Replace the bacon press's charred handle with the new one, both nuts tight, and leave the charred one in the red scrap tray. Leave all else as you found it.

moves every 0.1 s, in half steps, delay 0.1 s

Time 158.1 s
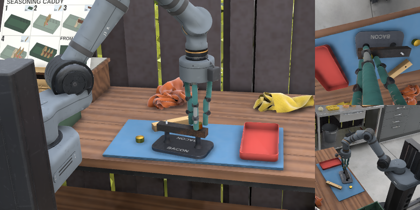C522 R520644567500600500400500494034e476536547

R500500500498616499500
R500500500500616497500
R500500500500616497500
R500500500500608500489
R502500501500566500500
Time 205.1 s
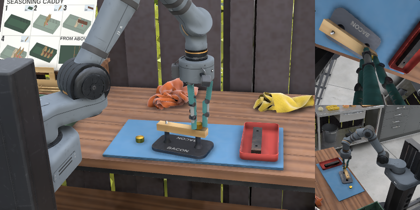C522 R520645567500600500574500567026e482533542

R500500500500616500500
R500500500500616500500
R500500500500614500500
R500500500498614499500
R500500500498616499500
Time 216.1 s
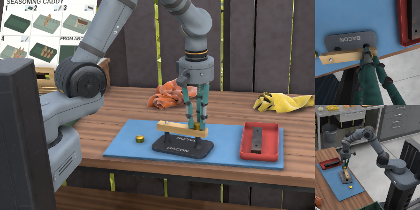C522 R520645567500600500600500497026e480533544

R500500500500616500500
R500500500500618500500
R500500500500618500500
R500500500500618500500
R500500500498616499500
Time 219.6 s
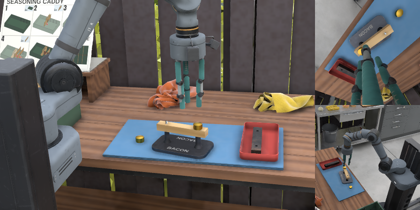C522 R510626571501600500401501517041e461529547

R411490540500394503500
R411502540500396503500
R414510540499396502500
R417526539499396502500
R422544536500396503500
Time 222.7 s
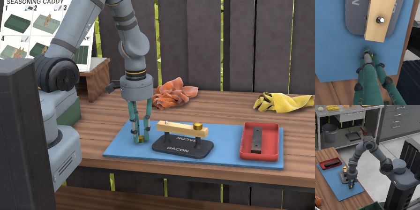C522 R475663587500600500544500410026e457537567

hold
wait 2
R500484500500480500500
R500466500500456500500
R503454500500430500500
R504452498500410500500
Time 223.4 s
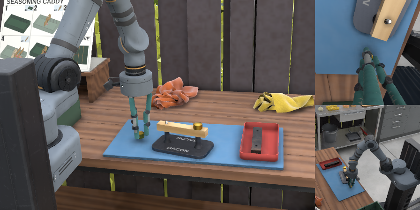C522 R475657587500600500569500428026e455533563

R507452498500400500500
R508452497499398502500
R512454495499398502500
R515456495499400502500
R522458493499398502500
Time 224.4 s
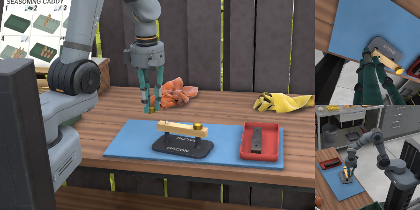C522 R487636582500600500544500590026e459525546

R540502487500410500500
R534504487500424500500
R521504494500456500500
R507500498500484500500
hold
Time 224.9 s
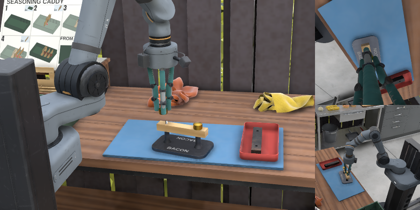C522 R494637580499600500491500600026e465526544

hold
R500500500
R501504498500494500500
R504508495500488500500
R507508495500486500500
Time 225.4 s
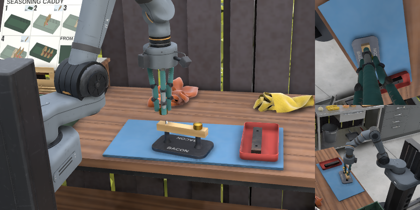C522 R495638580500600500486500599026e466527544

R505508497500486500500
R504508495500486500500
R504508495500486500500
R504508495500486500500
R503508497500488500500
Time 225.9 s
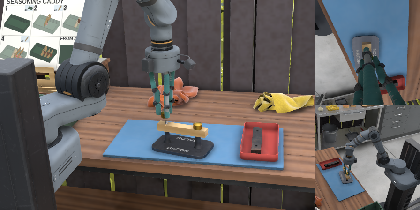C522 R496640578500600500473500596026e468527544

R501510498500492500500
R503510500500496500500
R500510500
R500508500
R500506500
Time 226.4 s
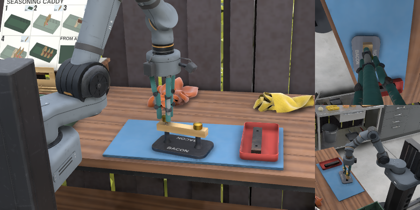C522 R496643578500600500469500595026e469528545

R500506500
R500508500
R500508500
hold
hold
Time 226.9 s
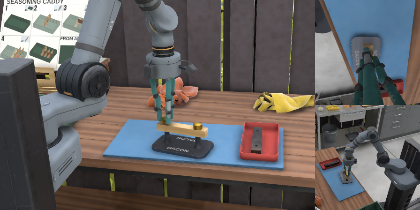C522 R496644578500600500470500595026e470529546

R500504500500546500500
R500504500500596500500
R499504502500614500500
R499504502500616500500
R499504502498616499500
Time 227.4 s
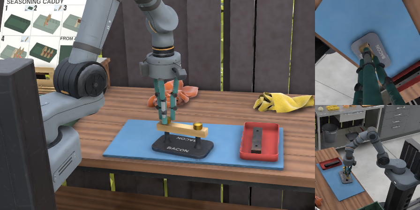C522 R496644578500600500546500589026e468528547

R499504502498614499500
R499502502500616500500
R499502502500616500500
R499502502500616500500
R499502502500614500500
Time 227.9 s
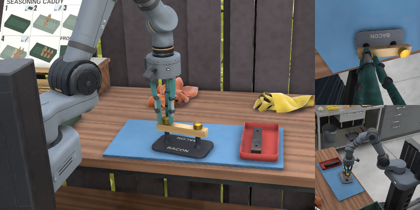C522 R496644578500600500600500502026e466529549

R499502502500616500500
R499502502500614500500
R499502502500614500500
R499502502500616500500
R499502502500616500500
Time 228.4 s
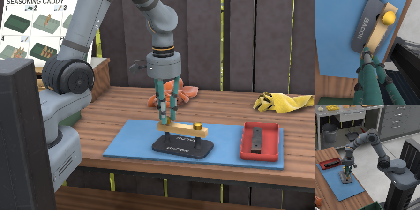C522 R497644578500600500549500413026e463529551

R499502502500616500500
R499502502500614500500
R499502502498616499500
R499502502498616499500
R499502502500614500500
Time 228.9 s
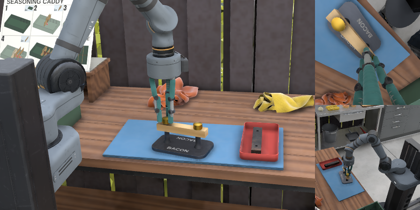C522 R496644578500600500445500416026e461530553

R499500502500616500500
R499500502500616500500
R499500502501614498500
R499500502498614499500
R499500502498616499500
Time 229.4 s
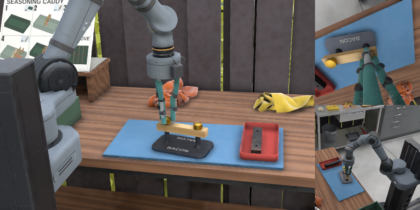C522 R496644578500600500400500510026e458532554

R499500502500598500510
R499500502500516500508
R499500502500432500500
R500500500500392500500
R501500498500384500500
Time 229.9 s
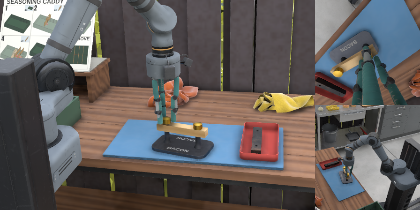C522 R496644578500600500400500504034e458532554

R501500498500384500500
R502500501502386501500
R500502500500386503500
R500500500500386500500
R500500500502386501500
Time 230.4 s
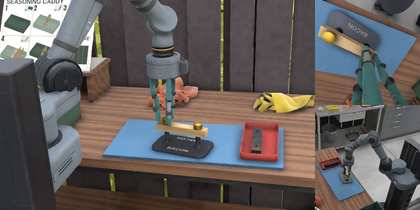C522 R496644578500600500450500413034e460530553

R500500500502384501500
R501500498500386500500
R500500500499384502500
R500500500499384502500
R500500500502386501500
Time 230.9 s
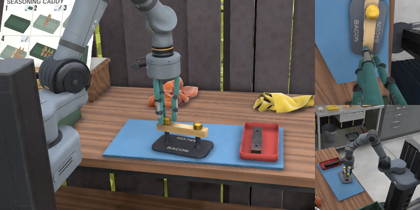C522 R496644578500600499555499416034e463529552

R500500500502386501500
R500500500500386500500
R500500500499386502500
R500500500499386502500
R501500498500384503500
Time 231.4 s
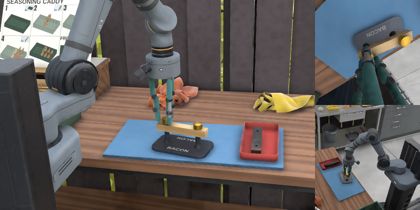C522 R496644578500600500600500510034e465529550

R500500497502386501500
R500500500502386501500
R499500502500386500500
R500500500500384500500
R500500500500386500500
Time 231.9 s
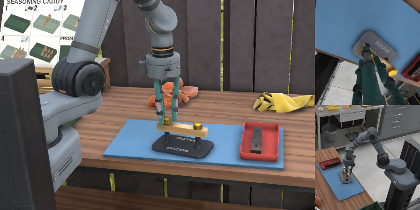C522 R496644578500600500538500593034e468528547

R501500498499384502500
R500500500499400502489
R500500500502482501500
R500500500502568501500
R500500500500610500500
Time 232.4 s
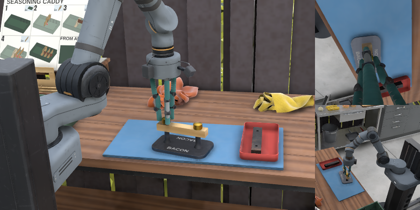C522 R496644578500600500500500600026e469529546

R500500500498618499500e484500515
R500500500500614500500
R500500500500614500495
R500500500498616499500
R500500500500616500500
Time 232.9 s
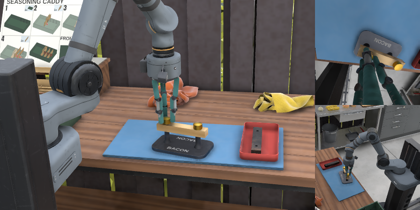C522 R496644578500600500589500546026e466529549

R499500502500616500500
R499500502500614500500
R499500502500614500500
R499500502500614500500
R499500502500616500500
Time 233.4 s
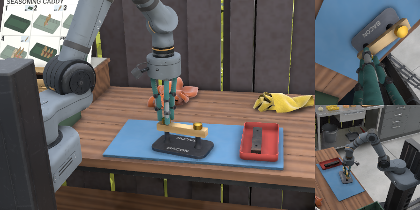C522 R496644578500600500581500442025e464529551

R499500502500614500500
R499500502498616499500
R499500502498614499500
R499500502500616500500
R499500502500616500500
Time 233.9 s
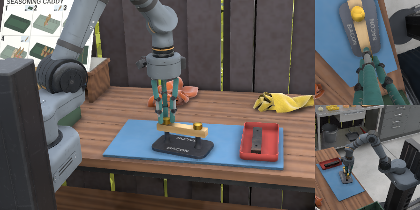C522 R496644578500600500486500401025e461530553

R499500502500614500500
R499500502501616498500
R499500502500616497500
R499500502500614500500
R499500502500616500500
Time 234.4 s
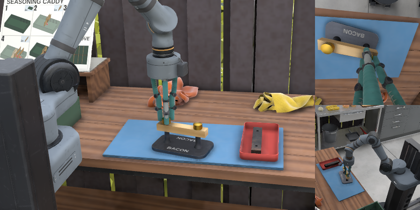C522 R496644578500600500406500466025e459532554

R499500502498616499500
R499500502498614499500
R499500502500606500500
R499500502500568500500
hold
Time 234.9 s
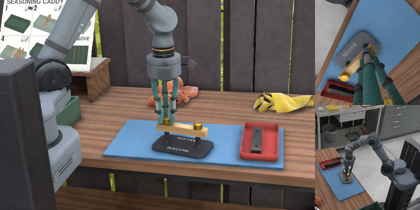C522 R496644578500600500417500556025e457533555

hold
hold
R499500502500452500510
R499500502500402500508
R499500502500384500500
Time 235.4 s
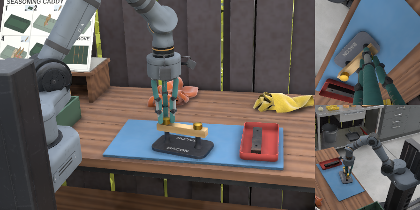C522 R496644578500600500404500526030e457533555

R500500500500382500500
R501500498500384500500
R501500498502386501500
R501500498502384501500
R500500500500386500500
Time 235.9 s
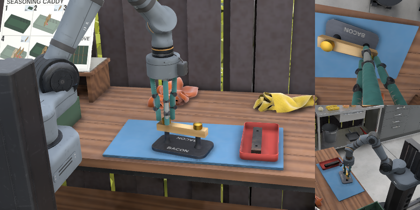C522 R496644578500600500433500426034e459531554

R500500500500384500500
R500500500500384503500
R500500500500386503500
R500500500500386500500
R500500500500386500500
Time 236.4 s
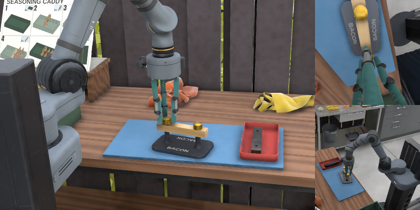C522 R496644578500600500535500406034e462530552

R500500500500386503500
R501500498500384503500
R501500498502384501500
R500500500500386500500
R500500500500386500500
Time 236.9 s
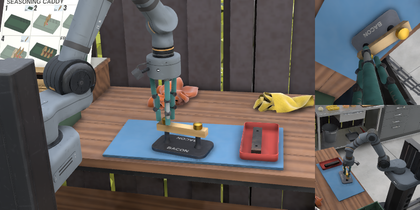C522 R496644578500600500599500487034e464529550

R500500500500384500500
R501500498500384503500
R500500500499386502500
R502500501500386500500
R500500500502386501500
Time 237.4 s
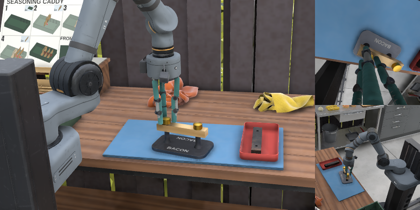C522 R496644578500600500557500582034e467529548

R500500500502386501500
R500500500500384500500
R500500500500402500489
R500500500500482500500
R500500500500568500500
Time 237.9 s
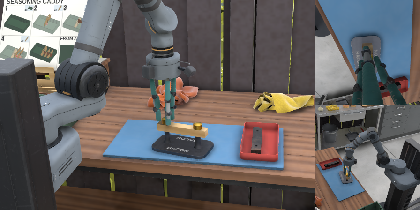C522 R496644578500600500482500598028e469529546

R499500502500608500500
R500500500500616500500
R500500500500616500500
R500500500500616500496
R500500500500616500500
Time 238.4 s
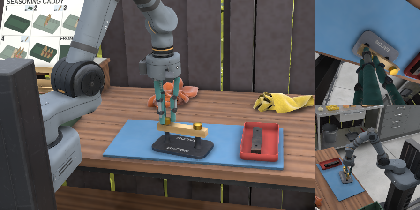C522 R496644578500600500577500564026e467529548

R500500500500614500500
R500500500500616500500
R500500500500616500500
R500500500500614500500
R500500500501616498500
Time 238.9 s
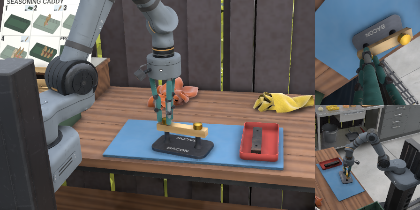C522 R496644578499600500592500461026e465529550

R500500500501614498500
R500500500500616500500
R500500500500616500500
R500500500498614499500
R500500500498616499500
